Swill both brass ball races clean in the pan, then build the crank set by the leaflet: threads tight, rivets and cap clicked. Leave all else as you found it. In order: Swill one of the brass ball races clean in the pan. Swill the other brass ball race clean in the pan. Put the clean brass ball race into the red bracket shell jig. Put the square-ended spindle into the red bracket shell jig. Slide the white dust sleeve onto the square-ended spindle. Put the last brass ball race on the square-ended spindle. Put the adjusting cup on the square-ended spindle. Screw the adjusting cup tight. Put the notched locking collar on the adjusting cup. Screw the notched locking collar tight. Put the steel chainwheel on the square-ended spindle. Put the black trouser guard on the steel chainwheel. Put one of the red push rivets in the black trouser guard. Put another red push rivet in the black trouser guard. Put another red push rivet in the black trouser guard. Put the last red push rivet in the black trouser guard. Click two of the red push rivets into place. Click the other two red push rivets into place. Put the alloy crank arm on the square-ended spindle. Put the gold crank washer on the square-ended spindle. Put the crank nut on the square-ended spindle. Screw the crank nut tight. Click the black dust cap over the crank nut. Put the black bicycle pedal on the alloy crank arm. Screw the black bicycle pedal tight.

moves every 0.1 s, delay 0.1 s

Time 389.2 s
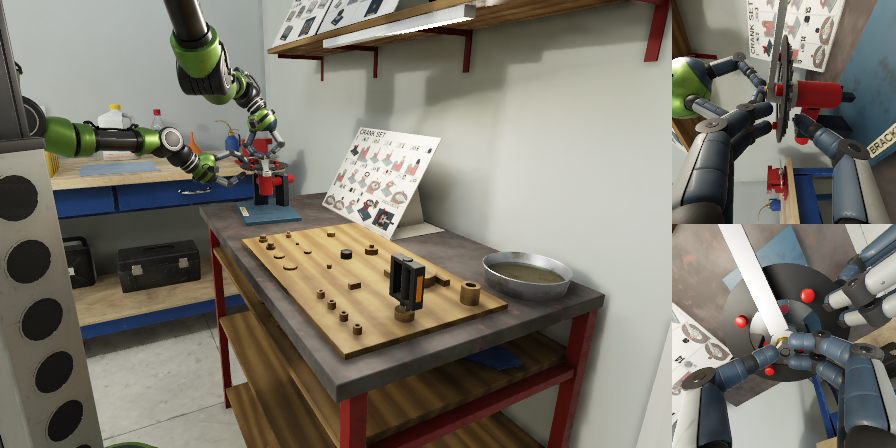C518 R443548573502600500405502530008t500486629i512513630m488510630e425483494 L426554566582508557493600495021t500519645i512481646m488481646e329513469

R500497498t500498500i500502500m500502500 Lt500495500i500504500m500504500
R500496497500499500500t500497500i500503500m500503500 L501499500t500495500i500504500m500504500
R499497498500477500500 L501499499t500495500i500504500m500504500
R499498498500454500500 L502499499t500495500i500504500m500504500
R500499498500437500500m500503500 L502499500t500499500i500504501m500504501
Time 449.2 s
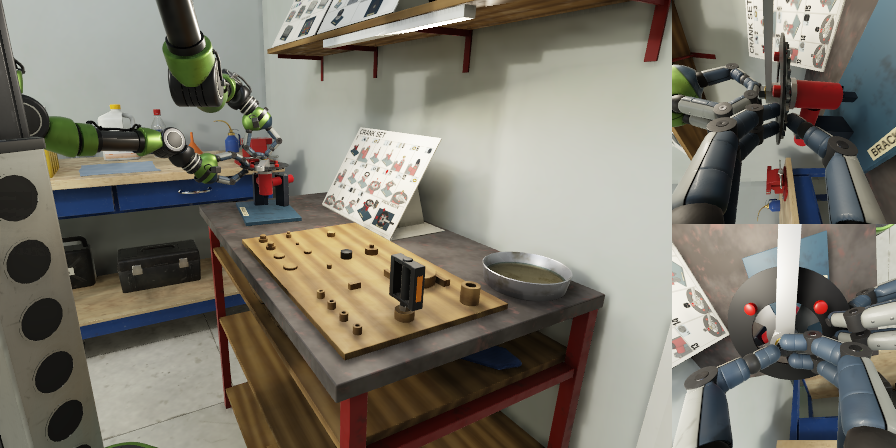C518 R442547573513599502402514484003t500488629i512504629m488511631e422493482 L427555567582509557493600495004t500510645i512489646m488489646e329513470

Ri500495496
Ri500497497 Li500507498
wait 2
Rt500509494i500499499m500492496
Rt500500501i500500501m500499500
Rt500498500i500502500m500501500
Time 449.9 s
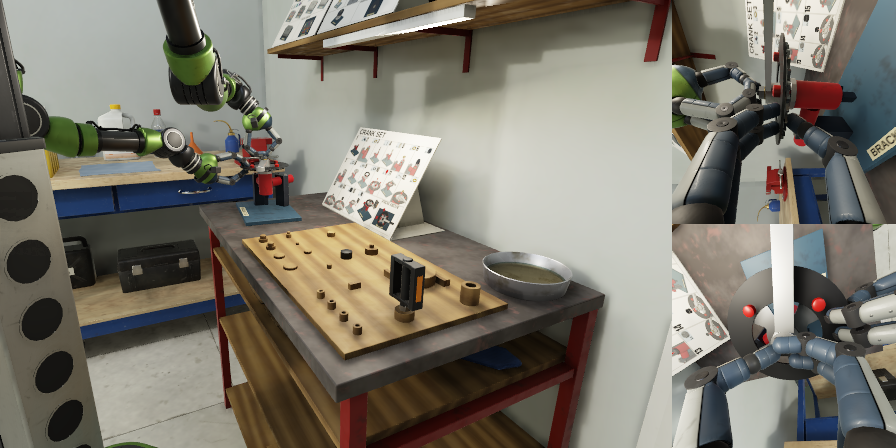C518 R442547573513599502402513486000t500488629i512499626m488511631e422493483 L427555567582509557493600495004t500510645i512489646m488489646e329513470

Rt500497500i500503500m500503500
R499499499t500496499i500505500m500505500
Rt500495499i500511502m500505500
Ri500513504m500503500
Rt500499500i500511504
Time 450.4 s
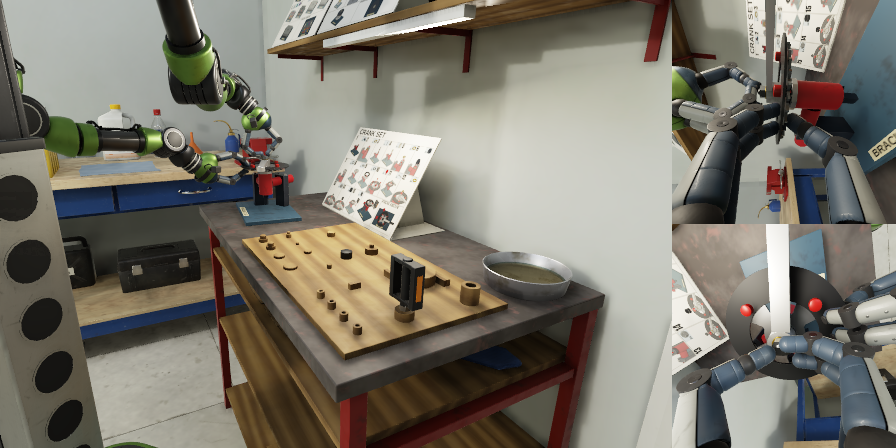C518 R442547573513599502402514486014t500481629i512509627m488516631e422493483 L427554567582508557493600495004t500510645i512489646m488489646e330513470

Ri500507503
hold
Ri500502501
hold
Rt500501500
hold
R500499499500498500500t500499500
R501499499500486500500t500502499i500498499m500498499
R502500499500472500500t500500501i500500501m500499499
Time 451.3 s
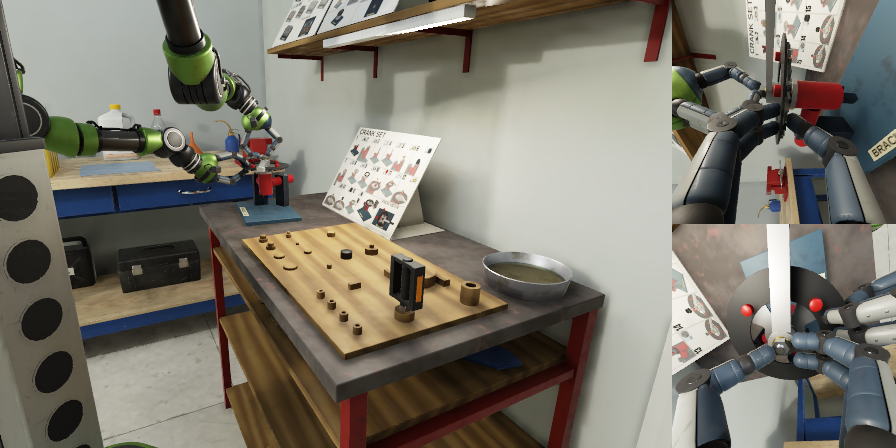C518 R442547573513599502402514485017t500482629i512516630m488517631e422493482 L427554567582509557493600495004t500510645i512489646m488489646e329513470

R503500498500461499500t500502499i500499499m500498499
R502500498501459499500t500502500i500497500m500497500
R501499498501469499500t500505500i500495500m500496500
Rt500504501m500496501
Rt500504500i500495500m500496500
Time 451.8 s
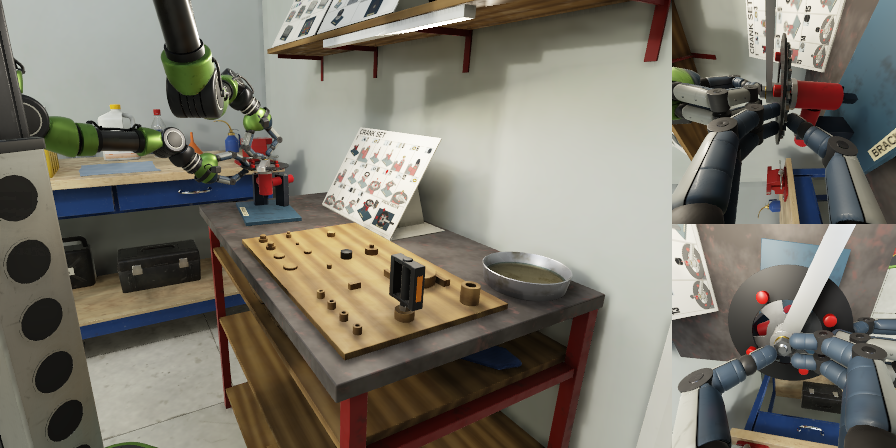C518 R442547573512599508419514442009t500486629i512512630m488513630e424500472 L427554567582509557493600495004t500510645i512489646m488489646e330513470

Rt500505500i500495500m500495500
Rt500501500i500495500m500495500 Li500508497
Rt500499500i500495500m500495500
Rt500502499i500499499m500499499
Rt500507496i500496497m500496497
